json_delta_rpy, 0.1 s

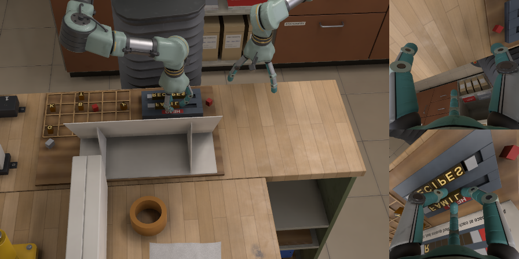R 439 -4 897, 0 0 -100, 91 40 0, 30, tips 0 -23 146, 21 12 147, -20 11 147. L 443 261 990, 0 0 -100, 0 -100 0, 142, tips 0 82 147, 71 -41 147, -71 -41 147. Base. Camera 1572 -191 2214, -60 14 -78, 19 98 2

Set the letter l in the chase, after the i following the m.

{"right": {"position": {"x": 0.2, "y": 1.5, "z": 4.7}, "grip": 0.20}}
